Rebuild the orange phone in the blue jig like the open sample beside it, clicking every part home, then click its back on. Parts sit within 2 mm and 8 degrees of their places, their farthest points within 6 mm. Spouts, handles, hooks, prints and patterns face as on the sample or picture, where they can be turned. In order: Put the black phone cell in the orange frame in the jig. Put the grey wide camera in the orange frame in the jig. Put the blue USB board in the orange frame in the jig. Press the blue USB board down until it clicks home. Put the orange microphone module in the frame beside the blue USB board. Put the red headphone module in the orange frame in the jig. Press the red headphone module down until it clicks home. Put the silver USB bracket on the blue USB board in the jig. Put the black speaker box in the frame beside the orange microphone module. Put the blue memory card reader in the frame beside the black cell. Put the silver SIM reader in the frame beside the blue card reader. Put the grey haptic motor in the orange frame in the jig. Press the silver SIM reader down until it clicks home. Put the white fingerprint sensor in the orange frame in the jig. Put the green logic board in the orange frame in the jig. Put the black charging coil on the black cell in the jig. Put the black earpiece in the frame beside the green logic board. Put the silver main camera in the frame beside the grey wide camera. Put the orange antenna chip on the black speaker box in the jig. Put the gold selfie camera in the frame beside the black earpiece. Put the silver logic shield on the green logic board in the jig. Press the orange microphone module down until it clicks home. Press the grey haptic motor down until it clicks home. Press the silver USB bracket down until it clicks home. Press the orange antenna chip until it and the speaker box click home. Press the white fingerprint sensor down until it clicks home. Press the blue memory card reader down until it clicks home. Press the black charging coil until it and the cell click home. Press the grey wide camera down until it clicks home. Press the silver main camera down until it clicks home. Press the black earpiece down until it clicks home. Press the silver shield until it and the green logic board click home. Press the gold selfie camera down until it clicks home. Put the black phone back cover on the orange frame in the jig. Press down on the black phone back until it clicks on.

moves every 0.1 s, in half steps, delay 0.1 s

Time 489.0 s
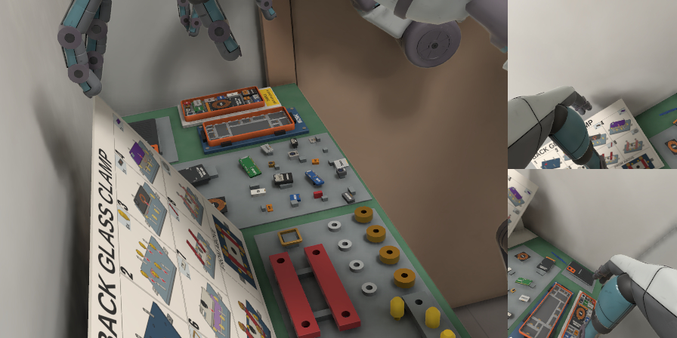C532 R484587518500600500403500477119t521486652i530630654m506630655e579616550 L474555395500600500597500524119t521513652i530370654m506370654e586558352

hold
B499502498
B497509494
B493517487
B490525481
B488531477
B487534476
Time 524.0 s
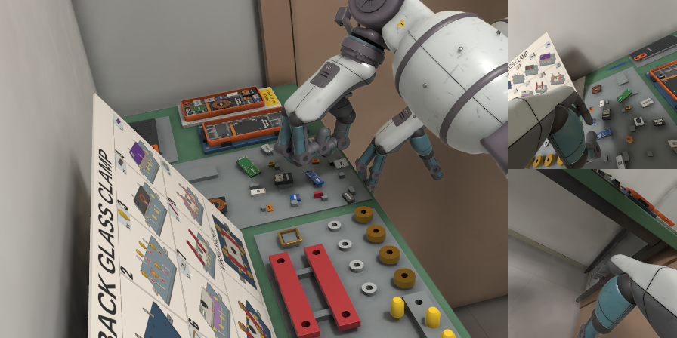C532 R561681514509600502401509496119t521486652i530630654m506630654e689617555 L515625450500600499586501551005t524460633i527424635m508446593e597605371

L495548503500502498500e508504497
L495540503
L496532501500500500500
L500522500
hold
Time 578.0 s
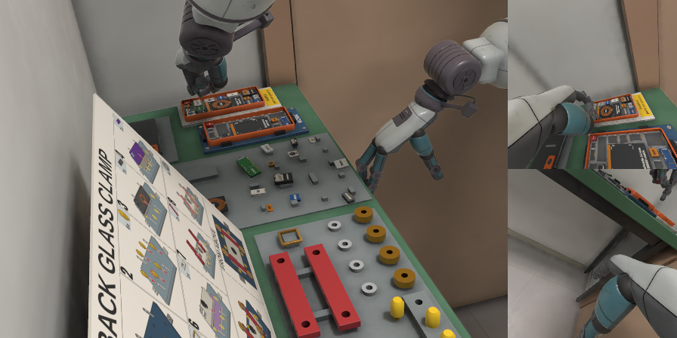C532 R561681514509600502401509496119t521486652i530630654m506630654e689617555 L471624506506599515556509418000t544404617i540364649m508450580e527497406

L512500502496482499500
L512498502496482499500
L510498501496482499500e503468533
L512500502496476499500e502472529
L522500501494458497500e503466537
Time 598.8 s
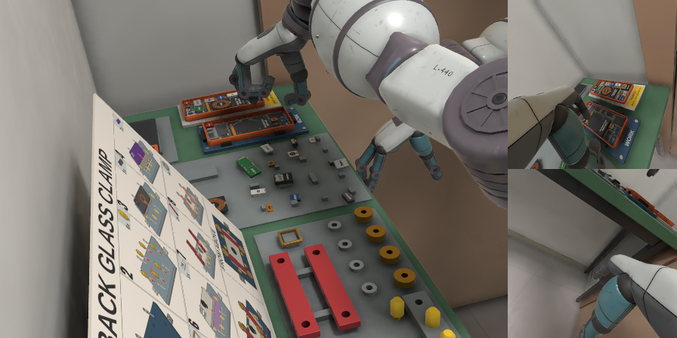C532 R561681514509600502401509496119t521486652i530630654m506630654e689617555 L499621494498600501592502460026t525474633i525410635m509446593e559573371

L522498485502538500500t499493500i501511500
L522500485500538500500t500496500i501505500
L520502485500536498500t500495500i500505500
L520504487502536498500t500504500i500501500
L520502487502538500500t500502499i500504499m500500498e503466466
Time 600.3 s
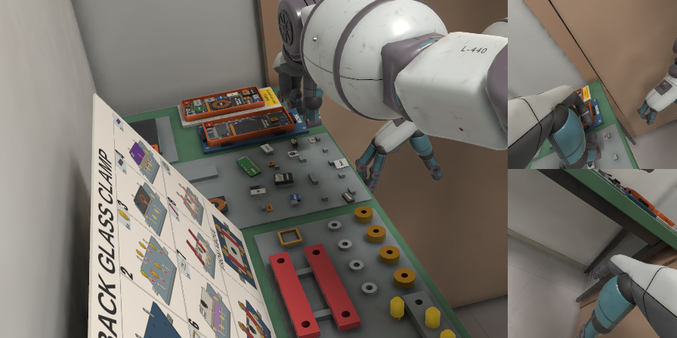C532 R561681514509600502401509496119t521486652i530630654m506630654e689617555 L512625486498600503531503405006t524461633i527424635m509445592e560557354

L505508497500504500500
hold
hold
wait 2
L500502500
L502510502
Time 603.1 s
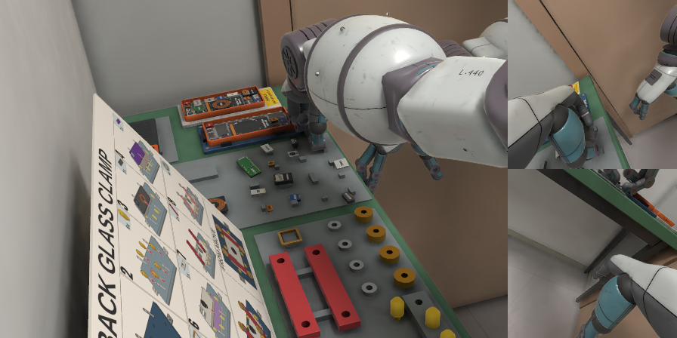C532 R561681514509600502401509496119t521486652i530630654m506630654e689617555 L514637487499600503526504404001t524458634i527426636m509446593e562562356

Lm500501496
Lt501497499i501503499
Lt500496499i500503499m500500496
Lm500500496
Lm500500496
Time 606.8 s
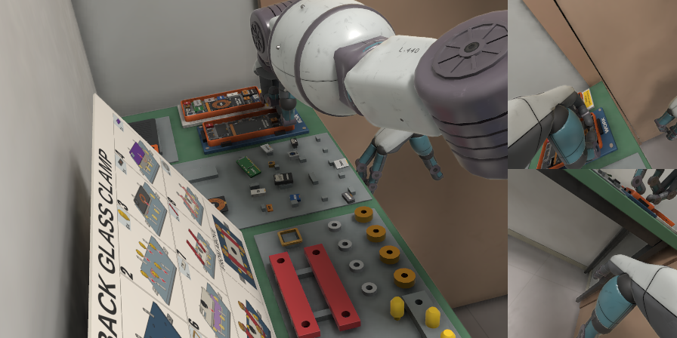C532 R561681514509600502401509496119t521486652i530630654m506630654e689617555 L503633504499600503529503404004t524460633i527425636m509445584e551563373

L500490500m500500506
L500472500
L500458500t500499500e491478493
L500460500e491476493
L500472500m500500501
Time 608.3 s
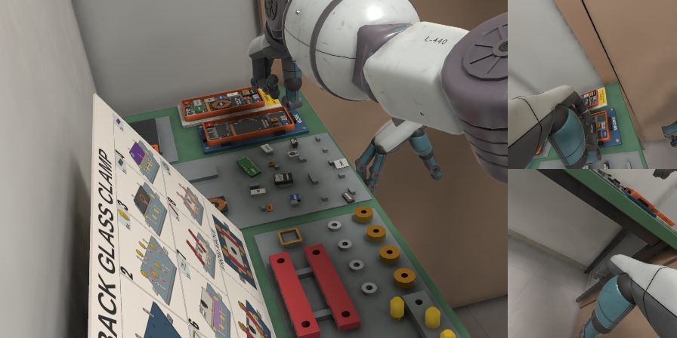C532 R561681514509600502401509496119t521486652i530630654m506630654e689617555 L502621494499600503556503417013t524465633i526418636m509446593e555560364

L498500387498412498500
L498502389496414499500e557528458
L495506392496416499500e545522468
L496506404496424499500
L498510419496436499500
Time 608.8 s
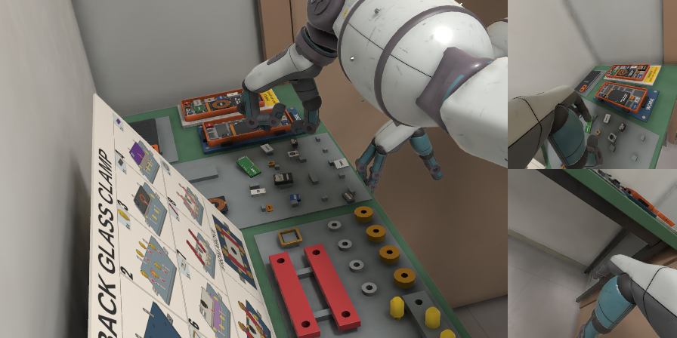C532 R561681514509600502401509496119t521486652i530630654m506630654e689617555 L502621466499600502597501477017t524468633i525415635m509446593e570568351

L499514439496452499500
L500516458496466499500
L500514474496480499500
L500508488
L499504496
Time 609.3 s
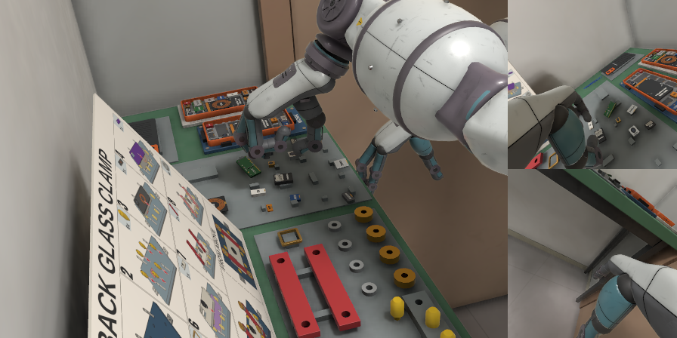C532 R561681514509600502401509496119t521486652i530630654m506630654e689617555 L501624453499600501600501510017t524468633i525415635m509446593e576572349

hold
L500500500
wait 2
L499518504
L497536508e499510510
L499546510e500514512
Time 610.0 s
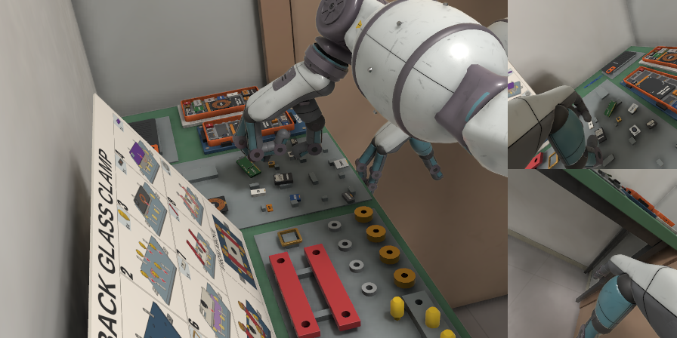C532 R561681514509600502401509496119t521486652i530630654m506630654e689617555 L501626454499600500600501509017t524468633i525415635m509446593e576573350

L495540505e501512510
L499530504500500500500
L500522500
hold
hold
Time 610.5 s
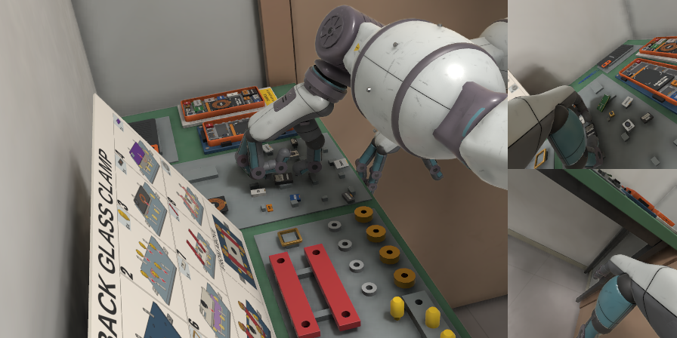C532 R561681514509600502401509496119t521486652i530630654m506630654e689617555 L501634455500600500600500510017t524468633i525415635m509446593e576576352

hold
L500500500t500498500i500501500
Lt500495500i500505500
hold
Li500505500
Li500505500
Lt500502499i500501499m500500499
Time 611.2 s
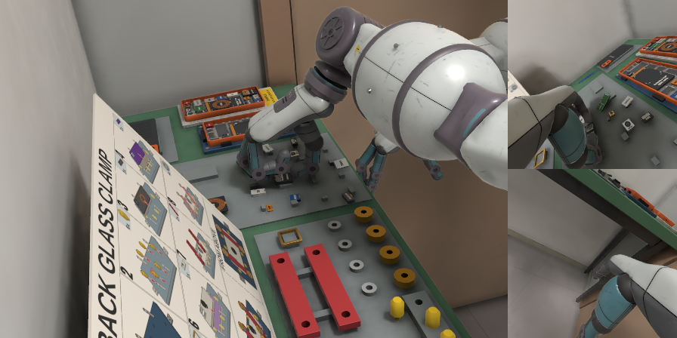C532 R561681514509600502401509496119t521486652i530630654m506630654e689617555 L501634455499600500600501510011t524464634i526419635m509446593e576576352

Lt500500499i500502499m500500496
hold
Lt500497499i500502500m500500496
Lt501497499m500500496
Li501503499m500500496
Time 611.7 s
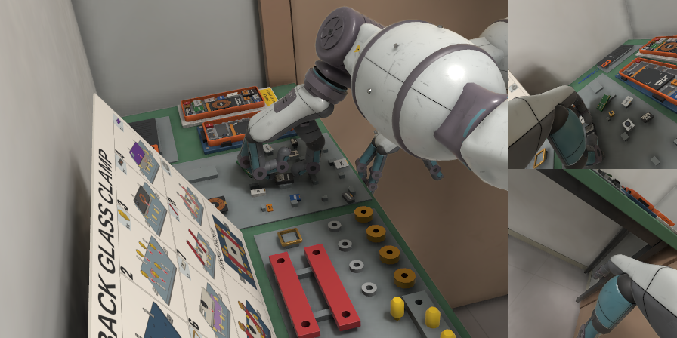C532 R561681514509600502401509496119t521486652i530630654m506630654e689617555 L501634455499600500600501510012t524465633i526420635m509445589e577576352

Lm500500496
L500484502m500500497
L499456508500498498500t500497499i500503499
L497434532501496496500
L498432566501494494500e445498557
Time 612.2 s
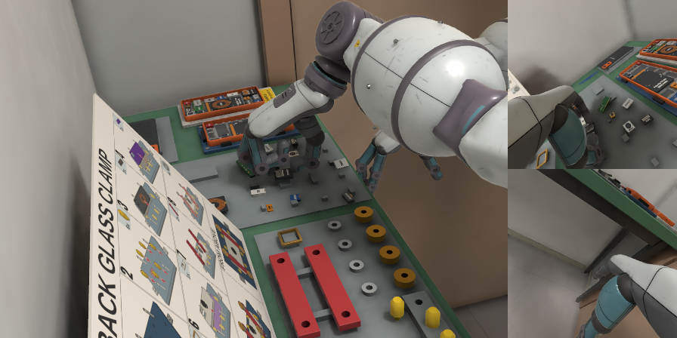C532 R561681514509600502401509496119t521486652i530630654m506630654e689617555 L501631455500600500599500510012t524465633i526420635m509445584e576575352

L497450601501492492500e432510589
L495470620501490492500e431520613
L495488629501490490500e437526626
L496496627499490492500e445524627
L495500617499490492500e454518621
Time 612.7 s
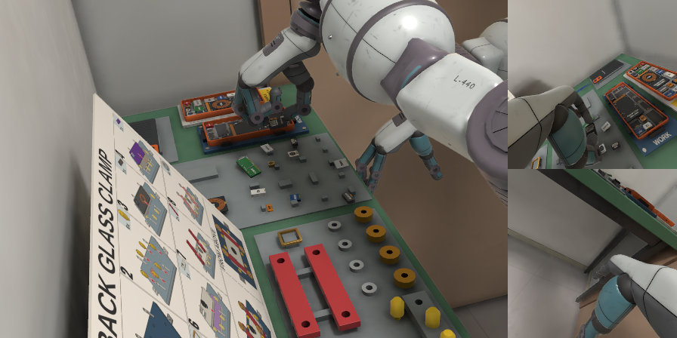C532 R561681514509600502401510496119t521486652i530630654m506630654e689617555 L500620479506600502598494517012t524465633i526420635m509445583e561578373

L497502607501492494500e466514610
L497506591501492494500e476512594
L497508576501494496500e483508578
L498510558500496498500
L500510542500498498500
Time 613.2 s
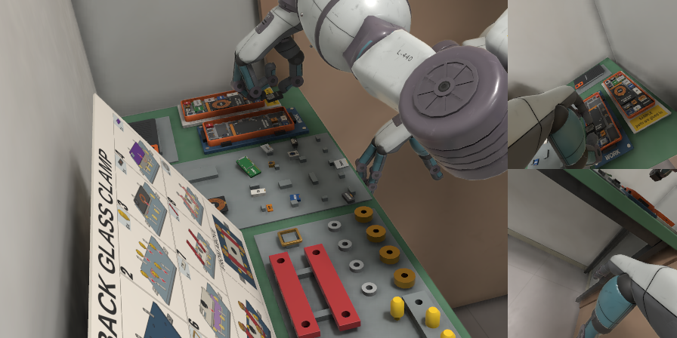C532 R561681514509600502401509496119t521486652i530630654m506630654e689617555 L500621504512599503596487524012t524465633i526420635m509445583e553581400

L500510526
L500506514
L499502506
hold
hold
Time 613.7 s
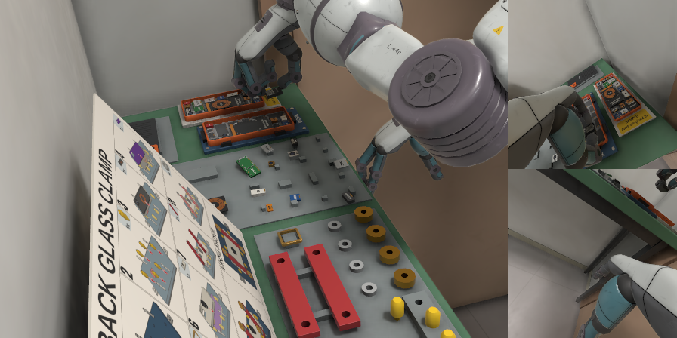C532 R561681514509600502401509496119t521486652i530630654m506630654e689617555 L499623511513599503596486525012t524465633i526420635m509445583e552582406

hold
L500520500502498500500
L500538500
L502550498
L500542500e509510495
L500532498
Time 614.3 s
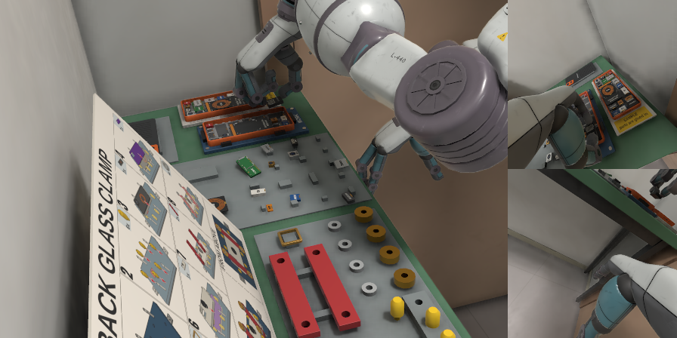C532 R561681514509600502401509496119t521486652i530630654m506630654e689617555 L500630511513599504596486526012t524465633i526420635m509445583e555585406

L498520500
hold
hold
L500500500
hold
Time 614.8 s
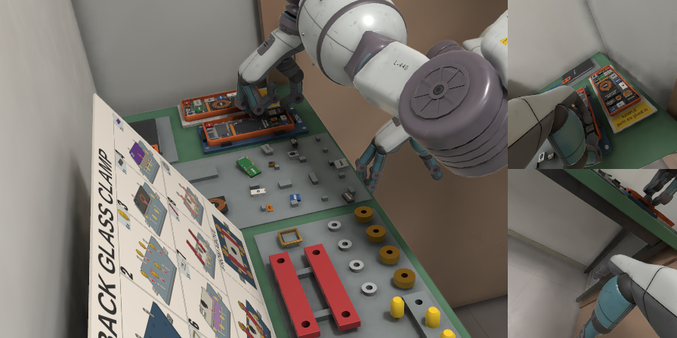C532 R561681514509600502401509496119t521486652i530630654m506630654e689617555 L499633511513599504596486526012t524465633i526421635m509445583e555586406

hold
hold
Lt500498500
Lt500499500i500501500
Lt500501500i500499500
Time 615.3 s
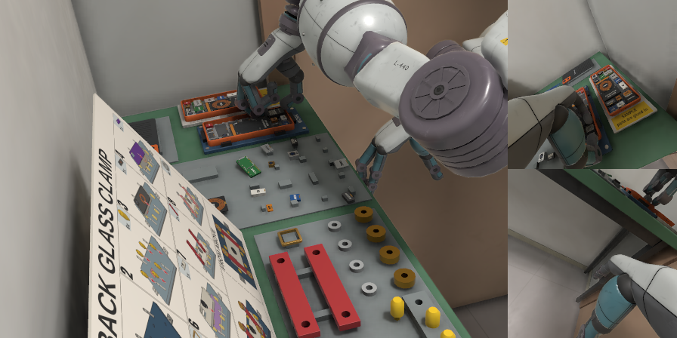C532 R561681514509600502401509496119t521486652i530630654m506630654e689617555 L500634510513599504596486526012t524465634i526421635m509445583e555586406

hold
Lt500501500i500498500
Lt500501500i500497500m500500503
L500496500m500500506
L500480500m500500507
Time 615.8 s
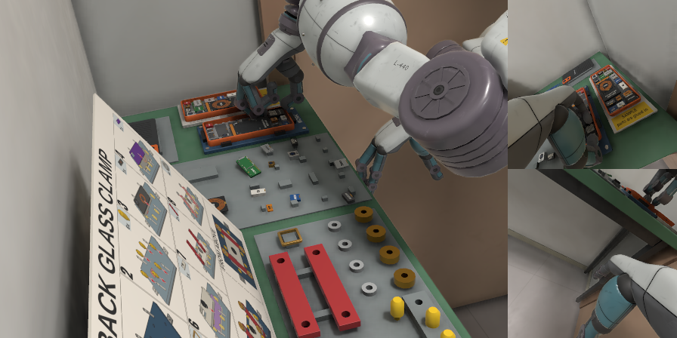C532 R561681514509600502401509496119t521486652i530630654m506630654e689617555 L499634510513599504596486526014t524467634i526419635m509445584e555586406

L500462500m500500506
L500456500
L500464500
L500476500m500500501
L500486500
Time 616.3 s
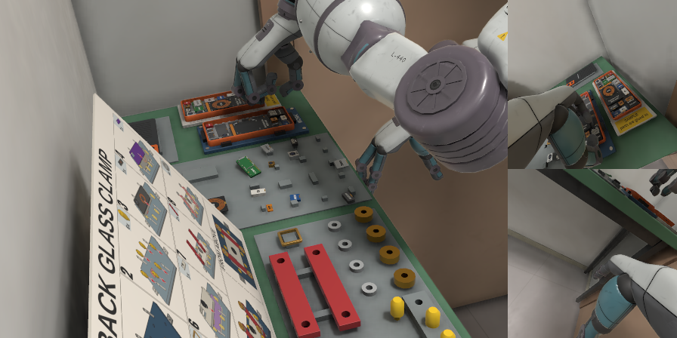C532 R561681514509600502401509496119t521486652i530630654m506630654e689617555 L499626510513599504596487526015t524467634i526417635m509446592e553584406

L500494500
Lt500499500
hold
hold
L502490470500500502500t500497500i500504500e501492468
L508482434499502504500t500495500i500505500e508488432
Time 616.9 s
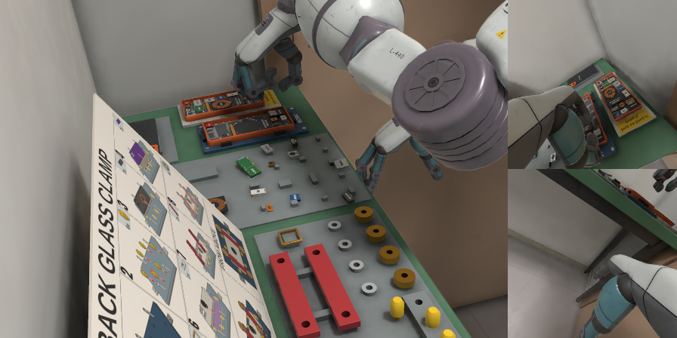C532 R561681514509600502401509496119t521486652i530630654m506630654e689617555 L499624510513599504596486526014t524466633i526417635m509446593e553584406

L509482394499504506500t500496500i500505500e520486394
L512490374499506506500e534488376
L512498364499508506500t500498500e544486365
L514498365499508506500e552480364
L514502365497506506500t500503500e560474367
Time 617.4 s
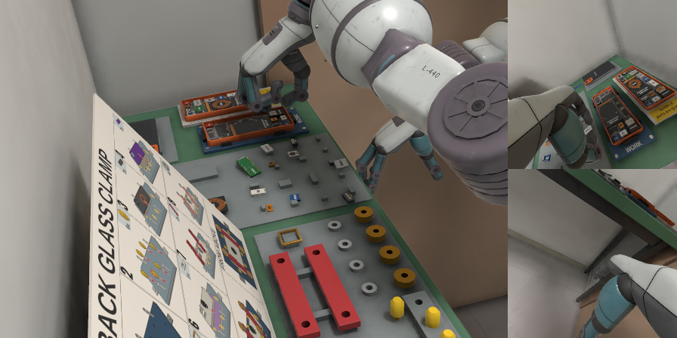C532 R561681513509600502401509496119t521486652i530630654m506630654e689617555 L501621486508600503597492522007t524462634i526423635m509446593e559580381

L511500366497506508500t500501499i501503499m500500499e565468374
L512504374497506506500t500500499i500501500m500500501e565466384
L512510387499506504500t500498499i500501499m499500500e565468398
L510514406499504504500t500498500i500499500m500500501e558470418
L505516424499504504500i500499500e550474436
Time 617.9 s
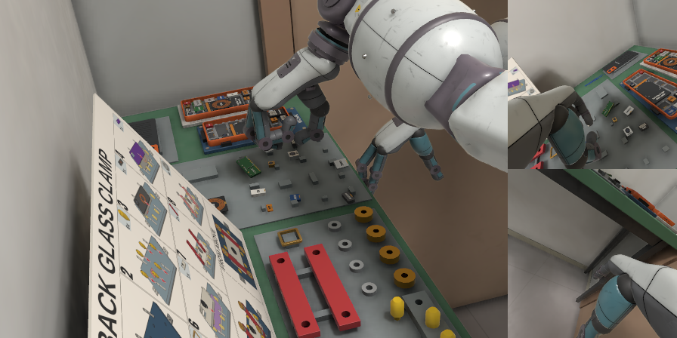C532 R562681514509600502401510496119t521486652i530630654m506630654e689617555 L504622454502600501599498517006t524462633i527424635m509446593e575573351

L506520446e537484457
L503520462500502502500e526490472
L501512480500500502500
L499506490
hold
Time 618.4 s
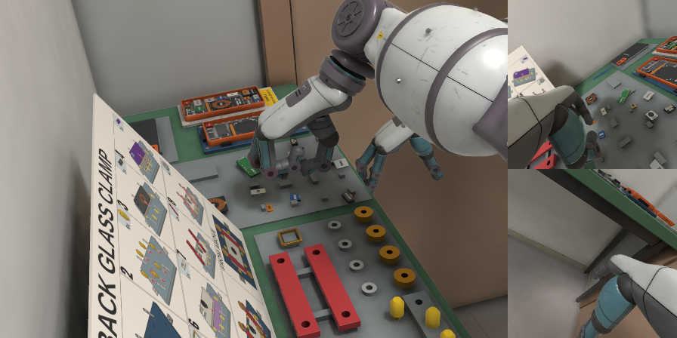C532 R561681514509600502401509496119t521486652i530630654m506630654e689617555 L505626441499600500599500515005t524460633i527423635m509446593e584569340

hold
hold
L499518504
L497536508498500500500
L497548510
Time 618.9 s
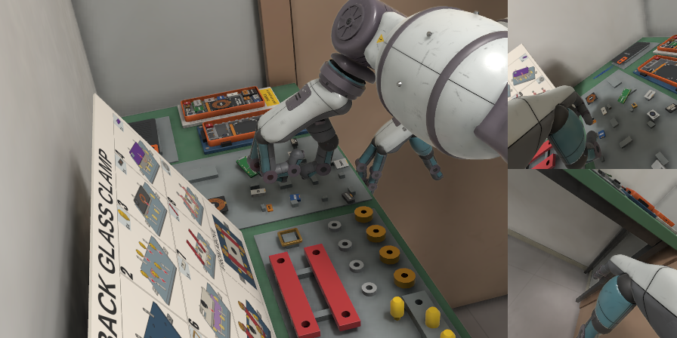C532 R561681514509600502401509496119t521486652i530630654m506630654e689617555 L505630441500600500599500515005t524460633i527423635m509446593e584571341

L495542507
L497532504
L502520502
L500508500
hold
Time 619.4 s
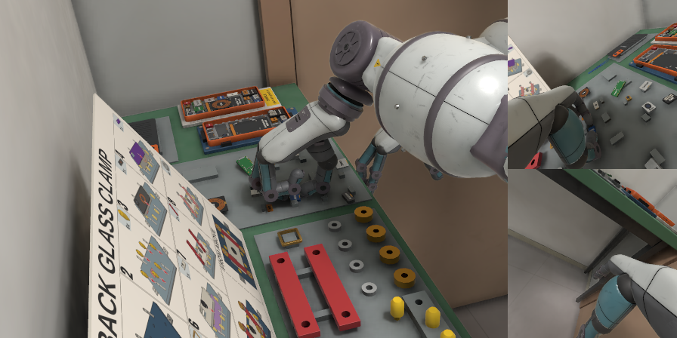C532 R561681514509600502401509496119t521486652i530630654m506630654e689617555 L505636442500600499599500515005t524460633i527423635m509446593e584574343

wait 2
Lt500497500i500503500
Lt499496500i500504500
Lt500496500i501504500
Lt500496500i501505500
Lt500501500i500501500
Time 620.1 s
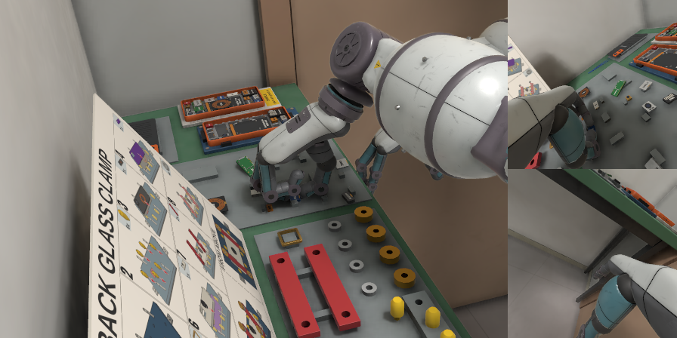C532 R561681514509600502401509496119t521486652i530630654m506630654e689617555 L505637442500600499599500515001t524457633i527426635m509446593e585574343

Lt500499499i500502499m500500497
Lm500501496
Lt501497499i501503499
Lm500500496
Li500503499m500500496
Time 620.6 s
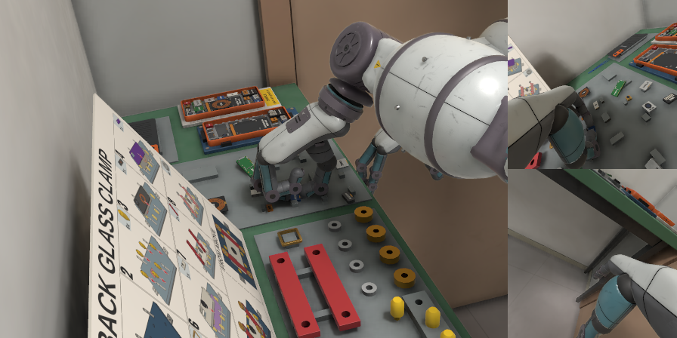C532 R561681514509600502401509496119t521486652i530630654m506630654e689617555 L505637442500600499599500515001t524458633i527427635m509446590e585574343

Lm500500496
L500496500m500500497
L499470504e490486499
L496440516m500499498e477480505
L485426546500498500500e453492532
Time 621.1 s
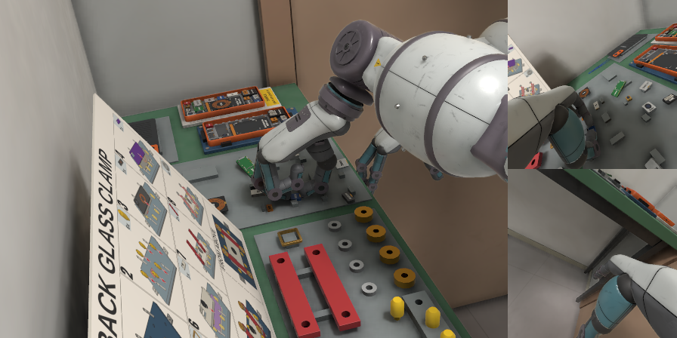C532 R561681514509600502401509496119t521486652i530630654m506630654e689617555 L505635442500600499599500515001t524458633i527427636m509446585e584573343

L476438581500494500500e434512567
L468458609500492500500e421528598
L460472622500492500500e421528616
L464492624498492498500e425530625
L462496624498492500500e433524626
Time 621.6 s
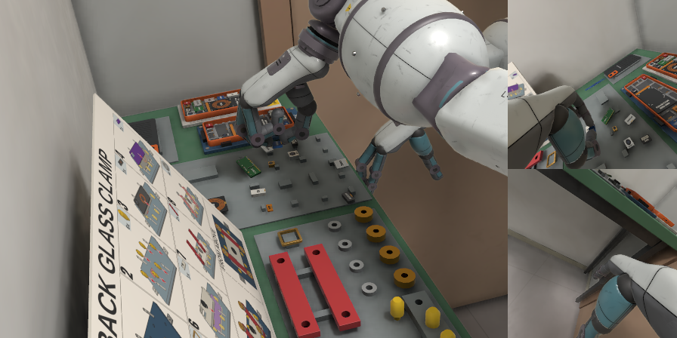C532 R561681514509600502401510496119t521486652i530630654m506630654e689617555 L498621465500600500598500520001t524458633i527427636m509445583e565577366

L464500620500492502500e441520625
L465500618500492502500e450514622
L468504607500492502500e460510611
L470504595500494502500e467504600
L477508575500496502500e478504580
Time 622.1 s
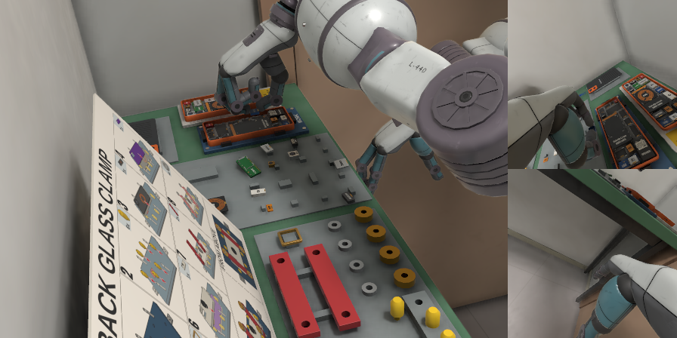C532 R561681514509600502401509496119t521486652i530630654m506630654e689617555 L490621492500600499596500526001t524458633i527427636m509445583e555580391

L483510562502496502500e484504566
L487510545
L489508533
L493506517500500500500
hold
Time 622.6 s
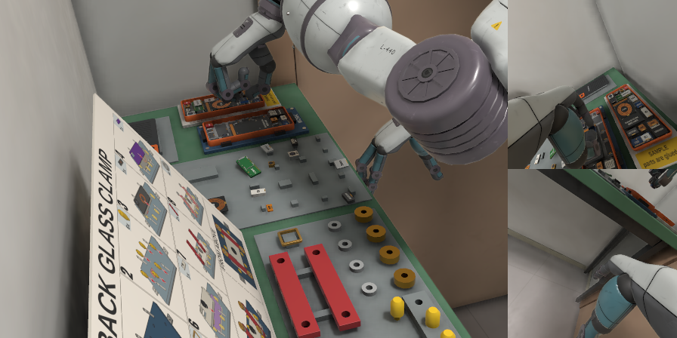C532 R561681514509600502401509496119t521486652i530630654m506630654e689617555 L485623506500600499596500529001t524458633i527427636m509445583e551581406

L500500500
L500500500
hold
hold
L500518500500498500500
L502536498
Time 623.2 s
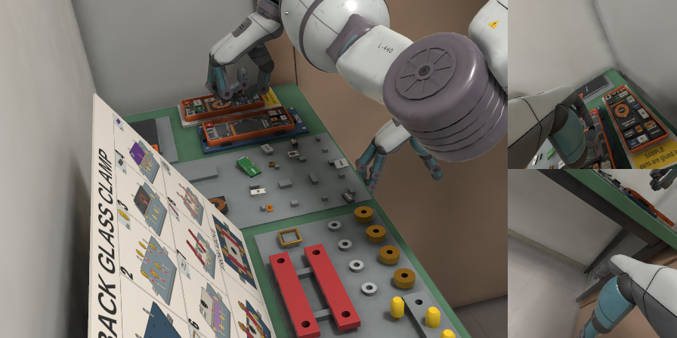C532 R561681514509600502401509496119t521486652i530630654m506630654e689617555 L485624507500600499596500530001t524458633i527427636m509445583e551581407

L502550498
L502544500502500502500
L500532502e506506499
L500520500
L500508500
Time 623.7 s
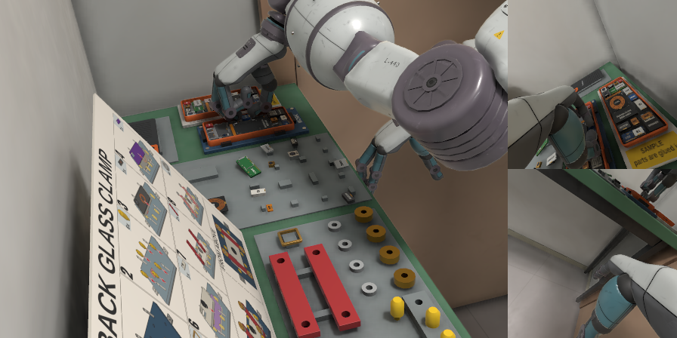C532 R561681514509600502401509496119t521486652i530630654m506630654e689617555 L485634507499600500595501530001t524458633i527427636m509445583e553584407

hold
L500502500
hold
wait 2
Lt500498499i500501499
Lt501500500i500501500
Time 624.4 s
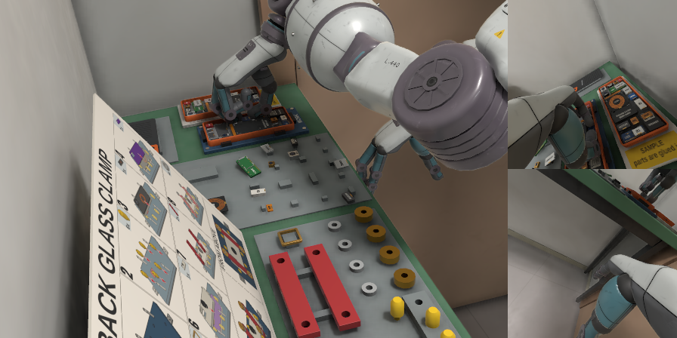C532 R561681514509600502401509496119t521486652i530630654m506630654e689617555 L485634507499600500595501530001t524458633i527428636m509445583e553584407

Lt500501500i500499500
hold
Lt500502500i500498500
Lt500502500i500498500
Lt500502500
Lt500502500
L500490500
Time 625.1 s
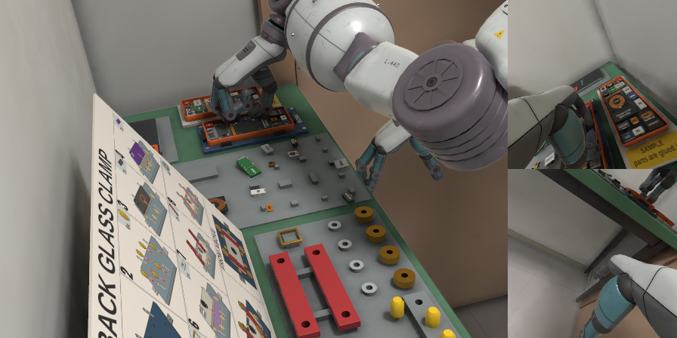C532 R561681514509600502401509496119t521486652i530630654m506630654e689617555 L485635507499600500595501530004t524460633i527425636m509445583e553584407

L500470500
L500458500t501500500i499499500m500500502
L500458500t500499500i500499500m500500506
L500470500t500498500m500500507
L500478500m500500506
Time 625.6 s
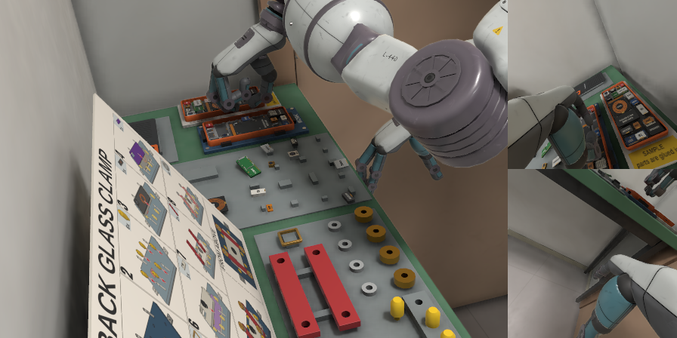C532 R561681514509600502401509496119t521486652i530630654m506630654e689617555 L485628507499600500595501530005t524461633i526424636m509445585e552583407

L500490500m500500504
L500496500
hold
Lm500500501
hold
L503498496t500502500i500498500
L520490477506498501500t500505500i499495500
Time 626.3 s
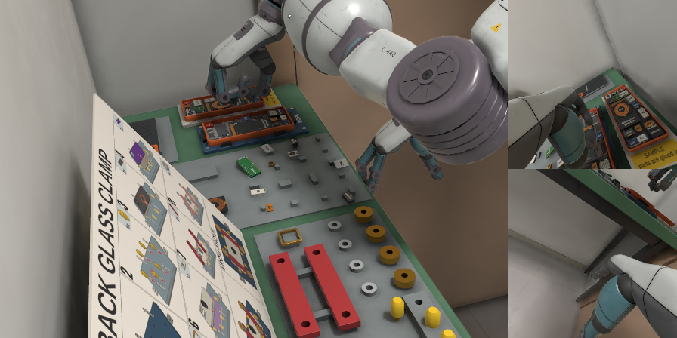C532 R561681514509600502401509496119t521486652i530630654m506630654e689617555 L485625507499600500595501530004t524459633i527424636m509446593e551582407

L539482451514498502500e525512429
L564486422521496505500e549520388
L579492404525496506500e570524367
L588500396527496506500e590526355
L586500395528496504500e600518355
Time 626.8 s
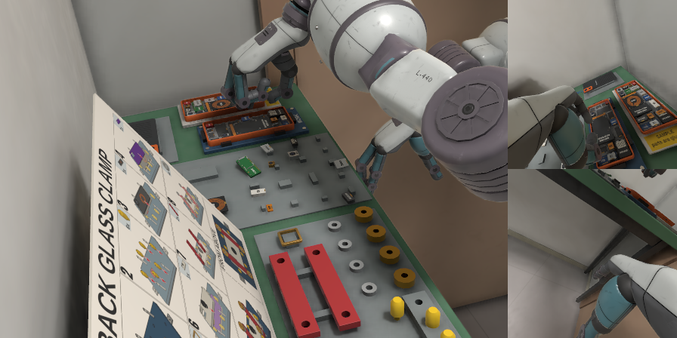C532 R561681514509600502401509496119t521486652i530630654m506630654e689617555 L496622495496599512595500532011t524464633i526419636m509446593e560585388

L588506396528496504500e610506356
L583506399528496504500e615494361
L581510405524496503500e613484373
L571512415522498503500e607476388
L558518432520498503500e594472409
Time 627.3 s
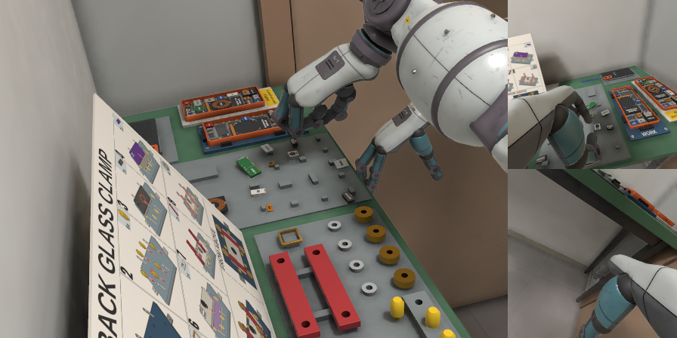C532 R561681514509600502401509496119t521486652i530630654m506630654e689617555 L516623470490593534593497536011t524464633i526419636m509446593e587586353

L544524446516498500500
L532524462512498500500
L522522473508500501500
L512516486
L505508493
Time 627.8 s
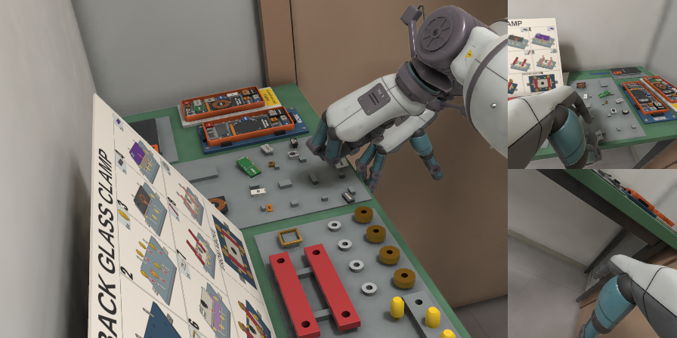C532 R561681514509600502401509496119t521486652i530630654m506630654e689617555 L527628457487588546593495536011t524464633i526419636m509446593e606581336

hold
hold
hold
L493516509500498500500
L487530520
L486536526
